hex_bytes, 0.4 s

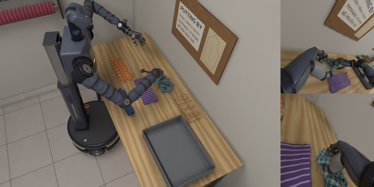R 138 1357 1203, 2 100 8, 27 -8 96, 35, tips 15 22 124, 21 72 125, 4 72 125, -13 73 121, -27 74 109. L 6 1177 1407, 25 37 -89, -95 -8 -30, 40, tips 15 -19 124, 21 -74 125, 4 -74 125, -13 -75 122, -28 -77 109. Base. Camera 1414, 1 79 61, 100 -1 0

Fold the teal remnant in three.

8097FA85B800800800A238008008008008008008008008008008008008008008008168067E982D87F82E95F800800800800800800800800800800800800800800800800800800
